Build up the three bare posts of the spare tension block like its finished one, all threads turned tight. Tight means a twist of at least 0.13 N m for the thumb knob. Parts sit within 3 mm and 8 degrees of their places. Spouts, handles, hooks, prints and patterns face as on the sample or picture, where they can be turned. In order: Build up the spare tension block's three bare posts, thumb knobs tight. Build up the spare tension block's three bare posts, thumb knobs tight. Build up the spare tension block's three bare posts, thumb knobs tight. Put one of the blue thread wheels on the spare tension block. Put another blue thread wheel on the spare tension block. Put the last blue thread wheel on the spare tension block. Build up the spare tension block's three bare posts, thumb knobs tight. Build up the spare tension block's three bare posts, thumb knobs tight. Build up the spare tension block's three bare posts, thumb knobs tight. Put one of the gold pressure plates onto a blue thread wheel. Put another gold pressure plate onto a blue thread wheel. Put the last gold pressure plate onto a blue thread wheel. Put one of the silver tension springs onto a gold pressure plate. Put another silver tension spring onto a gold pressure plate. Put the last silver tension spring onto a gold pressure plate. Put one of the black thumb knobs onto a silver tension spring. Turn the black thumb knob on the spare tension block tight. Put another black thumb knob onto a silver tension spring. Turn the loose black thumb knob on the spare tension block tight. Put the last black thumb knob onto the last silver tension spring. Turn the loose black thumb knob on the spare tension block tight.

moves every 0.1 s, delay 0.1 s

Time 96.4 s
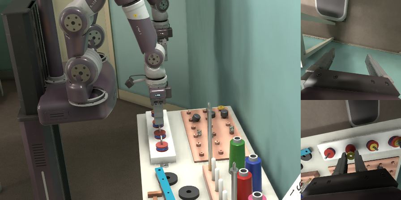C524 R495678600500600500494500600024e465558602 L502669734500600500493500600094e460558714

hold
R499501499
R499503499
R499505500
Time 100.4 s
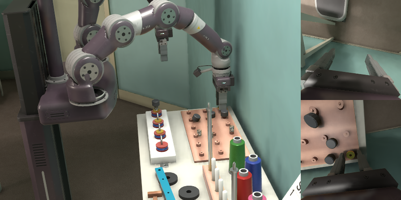C524 R554694653500600500494500600038e502594631 L502669735500600500493500600094e460558714

R499500499
hold
R499499500500500500483
hold
R499499499
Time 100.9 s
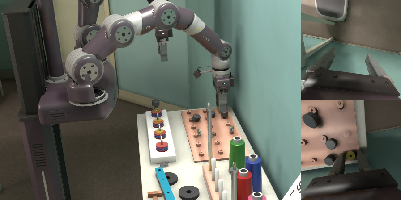C524 R553694653500600500494500600027e502595632 L502669735500600500493500600094e460558714

hold
hold
R499499499500500500496
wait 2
R498491498
R494482494
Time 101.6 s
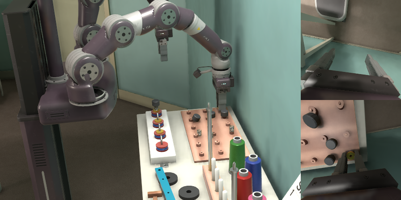C524 R553694653500600500494500600025e502595632 L502669735500600500493500600094e460558714

R484478481
R474479469
R468482463
R466485461
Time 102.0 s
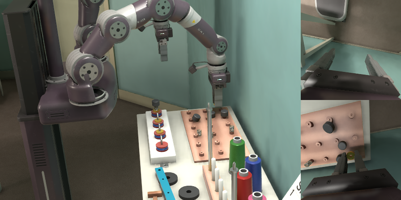C524 R548686646501600500494500600025e497584627 L502669735500600499493501600094e460558714

R466487461
R466489461
R466491460
R466492460
